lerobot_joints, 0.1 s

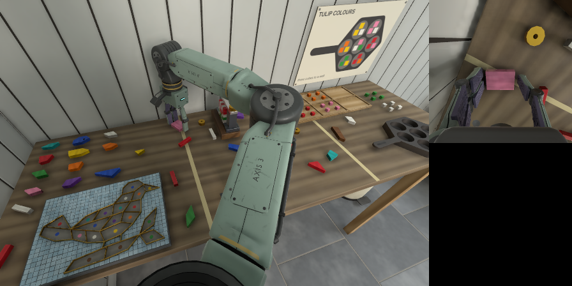R joints 46 103 -91 78 -77 91 -87, 819 -68 20, 0 0 -100, -87 -49 0, 62. Torso joints 614. Base. Camera 234 -24 486, 67 -21 -71, -30 -95 0
{"j1.pos": 46.2, "j2.pos": 102.6, "j3.pos": -91.4, "j4.pos": 78.1, "j5.pos": -77.2, "j6.pos": 91.2, "j7.pos": -87.4, "grip.pos": 52, "t1.pos": 613.9, "forward.pos": 0.0, "left.pos": 0.0, "turn_left.pos": 0.0}

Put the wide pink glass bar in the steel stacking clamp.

{"j1.pos": 46.2, "j2.pos": 102.6, "j3.pos": -91.4, "j4.pos": 78.0, "j5.pos": -77.2, "j6.pos": 91.2, "j7.pos": -87.4, "grip.pos": 37, "t1.pos": 613.9, "forward.pos": -0.1, "left.pos": -0.1, "turn_left.pos": 0.0}
